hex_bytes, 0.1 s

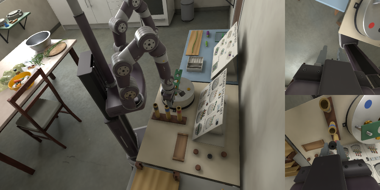R -8 913 702, 0 100 -2, 40 1 92, 27. L -64 888 1171, 0 100 0, -17 0 -99, 36. Base. Camera 1116, -16 74 65, 98 21 0

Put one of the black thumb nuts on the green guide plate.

7EA9317767F87E65E6D238008008008008008009EE800800800
